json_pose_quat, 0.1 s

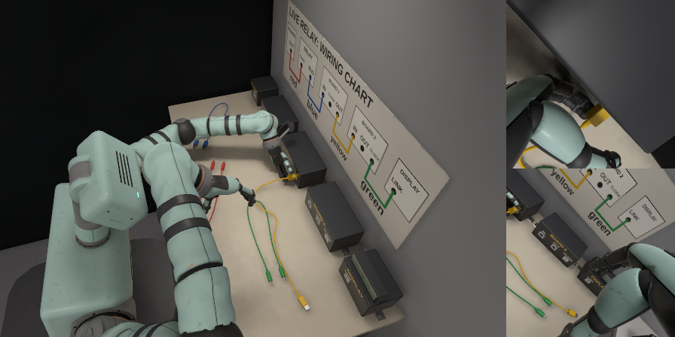R 402 -40 338, 0 0 -100, 100 0 0, 81, tips 13 -10 103, 18 89 104, 3 90 105. L 667 210 50, 18 -96 -20, 0 -20 98, 49, tips 12 -6 104, 16 -66 104, 4 -68 103. Base. Camera 348 -433 926, 18 62 -76, 96 -29 -1
{"right": {"position": [0.402, -0.040, 0.338], "rotation": [0.000, -0.707, -0.707, 0.001], "gripper": 0.081, "thumb": [0.013, -0.010, 0.103], "index": [0.018, 0.089, 0.104], "middle": [0.003, 0.090, 0.105]}, "left": {"position": [0.667, 0.210, 0.050], "rotation": [0.629, 0.772, 0.059, 0.071], "gripper": 0.049, "thumb": [0.012, -0.006, 0.104], "index": [0.016, -0.066, 0.104], "middle": [0.004, -0.068, 0.103]}, "base": [0.000, 0.000, 0.000]}

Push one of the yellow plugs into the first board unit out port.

{"right": {"position": [0.403, -0.039, 0.338], "rotation": [0.001, -0.707, -0.707, 0.001]}, "left": {"position": [0.667, 0.211, 0.050], "gripper": 0.048, "thumb": [0.013, -0.009, 0.104], "index": [0.016, -0.068, 0.104], "middle": [0.004, -0.070, 0.104]}}
